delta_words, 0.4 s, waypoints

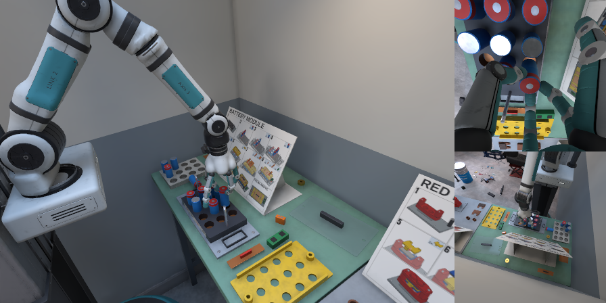R -66 544 702, 0 100 1, 94 0 -33, 26, tips 0 -22 146, 89 -28 145, 12 16 147, -12 17 146, -89 -29 145. Base. Camera 656, -5 49 87, 100 10 0

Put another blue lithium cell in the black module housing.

R down 4 tipaway 1 close 14t500518490i500500500m492484491r507488493l498500500
